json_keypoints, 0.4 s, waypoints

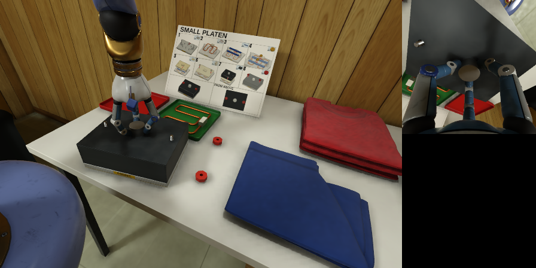R 447 50 97, 1 0 -100, -20 98 0, 33, tips 0 -25 146, 22 13 147, -21 12 146. Camera 109 -271 416, 74 30 -60, 42 -90 7
{"arm": {"points": [446.5, 50.5, 216.8, 452.6, 24.0, 96.9, 441.7, 76.0, 96.7], "thumb": [0.0, -24.6, 146.1], "index": [21.8, 12.6, 146.6], "middle": [-20.7, 12.1, 146.3]}}

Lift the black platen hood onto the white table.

{"arm": {"points": [446.6, 50.5, 239.0, 451.1, 31.4, 119.1, 443.3, 68.8, 118.9], "thumb": [0.0, -6.0, 137.1], "index": [-3.7, -2.2, 131.8], "middle": [3.1, -1.4, 132.4]}}
